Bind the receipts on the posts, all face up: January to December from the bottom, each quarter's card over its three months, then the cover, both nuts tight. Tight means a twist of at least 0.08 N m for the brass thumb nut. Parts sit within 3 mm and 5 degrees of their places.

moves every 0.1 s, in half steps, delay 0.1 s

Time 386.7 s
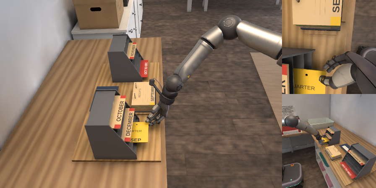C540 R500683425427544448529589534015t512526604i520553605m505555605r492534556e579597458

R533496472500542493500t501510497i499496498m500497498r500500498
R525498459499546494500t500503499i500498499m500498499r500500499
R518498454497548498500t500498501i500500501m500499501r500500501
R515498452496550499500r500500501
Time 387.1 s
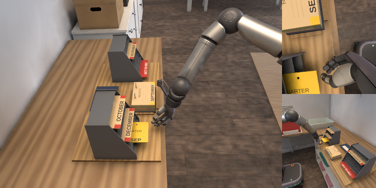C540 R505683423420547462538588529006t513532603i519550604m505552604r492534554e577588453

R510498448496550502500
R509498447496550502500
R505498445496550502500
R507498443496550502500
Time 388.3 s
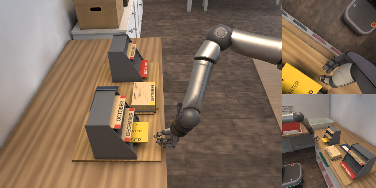C540 R508684400416544532542590488012t513527605i520552606m505552606r492534555e564595435

R497500449498548503500
R496498455499546504500
R489498465499542504500
R482498480499534504500
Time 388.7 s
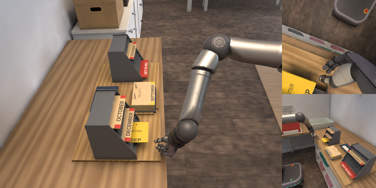C540 R507684393426543552536590477012t513527605i520552606m505552606r492534555e560599425

R475500497499522502500
R473500513499512502500
R481500513
hold
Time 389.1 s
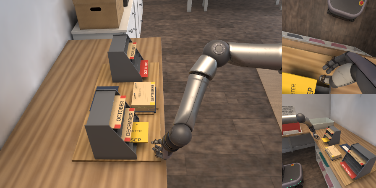C540 R504684393433542561532591472012t513527605i520552606m505552606r492534555e558602420

hold
R500498500
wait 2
R487498511
R475496521
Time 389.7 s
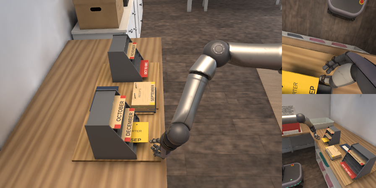C540 R503684393433542561531591472012t513527605i520552606m505552606r492534555e558602421

R460496535
R454498543
R455498542
R463496535
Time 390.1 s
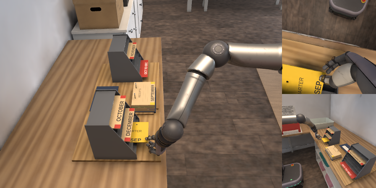C540 R498683398433542561531591472012t513527605i520552606m505552606r492534555e559603422

R478488521
R493482507
hold
R502488497
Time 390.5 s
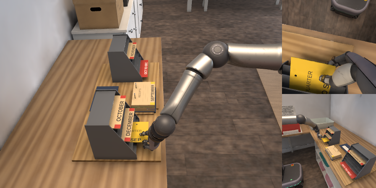C540 R493682402433542561531591472012t513527605i520552606m505552606r492534555e559604423

hold
hold
hold
Rt501509499
Rt504521493
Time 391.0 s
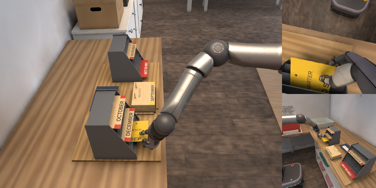C540 R493681402433542561531591472012t513527605i520552606m505552606r492534555e559603423

hold
hold
Rt502512493
Rt502516489
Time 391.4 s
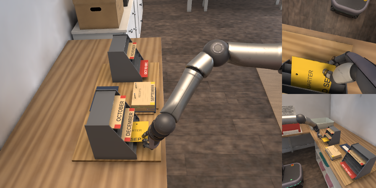C540 R493681402433542561531591472000t516543601i520553606m505553606r492534555e559603423

Rt503518487i500498499
Rt502518487
Rt502515490
Rt501512494i499494499
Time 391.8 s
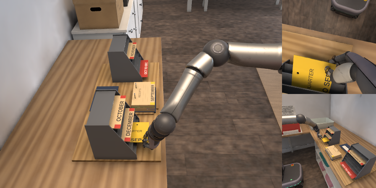C540 R493681402433542561531591472000t516550596i521557606m505556607r492534555e559603423

hold
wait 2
Rt497486506i499492498m500493497
Rt498495502i498487496m499488495r500500498
Rt500507495i498484495m499485493
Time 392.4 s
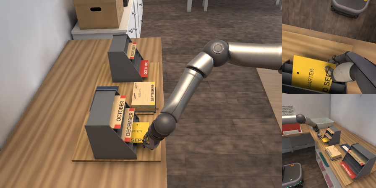C540 R493681402433542561531591472000t516549598i520558606m505557607r492534555e559603423

Rt503520488r500500497
Ri499490497m500491496
Rt503519488r500500498
Rr500500498
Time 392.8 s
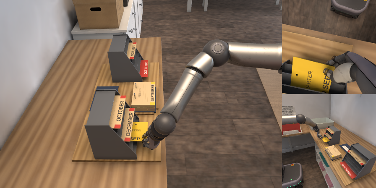C540 R493681402433542561531591472000t515545600i520553605m505552605r492534552e559603423

Rr500500498
hold
Rt503519487r500500498
hold
Rr500498499
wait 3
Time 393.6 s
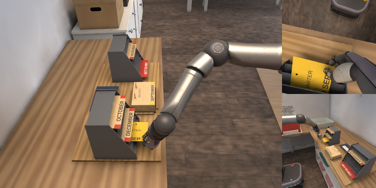C540 R493681402433542561531591472000t515546600i521553606m505553605r492533549e559603423

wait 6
R508498499503500500500
R518498498506502499500
R535496496510502497500
R553494494512500497500
R576494493512500497500
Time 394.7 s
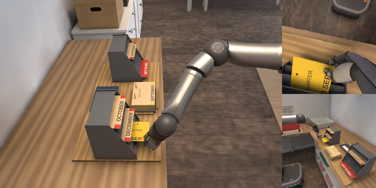C540 R495681402433541562532591473000t515546600i521554606m505553605r492532549e559602423

R596494493
R615496491506502499500
R623498490503506500500
R612502485503516500500
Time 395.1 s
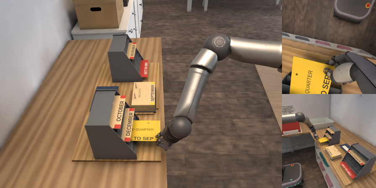C540 R508680401434539564533592478000t515546600i521554606m505553605r492532549e560598425

R590506478502526501500
R554508473500536500500
R524508470500542500500
R505508472500546500500
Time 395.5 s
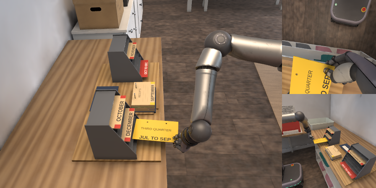C540 R523681399439538570531592476000t515546600i521554606m505553605r492532549e560597425

R500508473501548498500
R503510472500548500500
R509510474500548500500
R509510477500546500500
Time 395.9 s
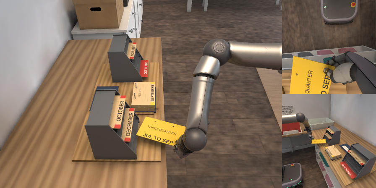C540 R525683395461538584523592469000t515546600i521554606m505553605r492532549e558601419

R507508483500546500500
R509504501497546498500
R510498520494544498500
R515494541490540497500
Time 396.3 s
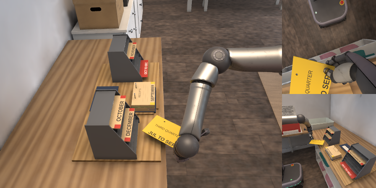C540 R527684393481538590516592464000t515546600i521554606m505552605r492532549e558605415

R517492552490534497500
R515490551490526497500
R514492542491520499500
R508494526
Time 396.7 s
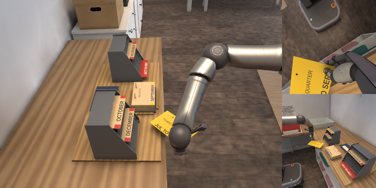C540 R530684400503544590508589456000t515546600i521554606m505553605r492532549e559605423

hold
hold
R503498500500502500500
hold
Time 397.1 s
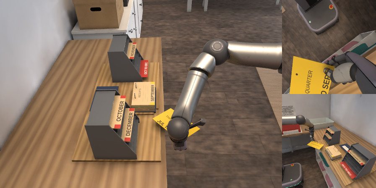C540 R531683403508546588506588453000t515546600i521554606m505553605r492532549e560604427

hold
B503503500
B509514499
B517527499
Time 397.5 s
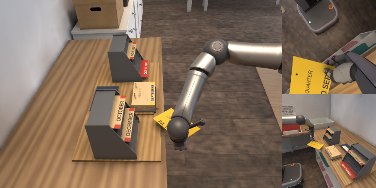C540 R531683403508546588506588453000t515546600i521554606m505553605r492532549e560604427

B522535499
B521532499
R498500499 B514521499
hold
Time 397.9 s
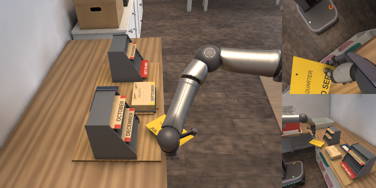C540 R521683391509546588506588454000t515546600i521554606m505553605r492532549e550604416

hold
hold
hold
hold
